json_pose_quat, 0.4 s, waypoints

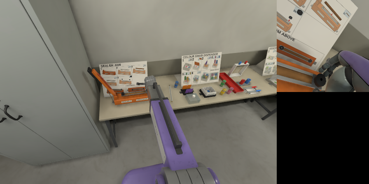R 739 -49 109, -1 1 -100, 95 -32 -1, 38, tips 15 21 122, 24 74 123, 6 73 123, -8 31 78, -18 32 70. Base. Head -10 47. Camera 35 157 867, 67 -12 -73, -17 -98 0
{"arm": {"position": [0.739, -0.049, 0.109], "rotation": [0.008, -0.811, -0.584, 0.001], "gripper": 0.038, "thumb": [0.015, 0.021, 0.122], "index": [0.024, 0.074, 0.123], "middle": [0.006, 0.073, 0.123], "ring": [-0.008, 0.031, 0.078], "little": [-0.018, 0.032, 0.070]}, "base": [0.000, 0.000, 0.000], "head": [-0.175, 0.822]}

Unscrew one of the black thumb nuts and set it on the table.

{"arm": {"position": [0.740, -0.050, 0.111], "rotation": [0.000, -0.991, -0.135, 0.002], "middle": [0.006, 0.074, 0.123], "ring": [-0.008, 0.031, 0.077], "little": [-0.018, 0.032, 0.071]}, "base": [0.000, 0.000, 0.001]}
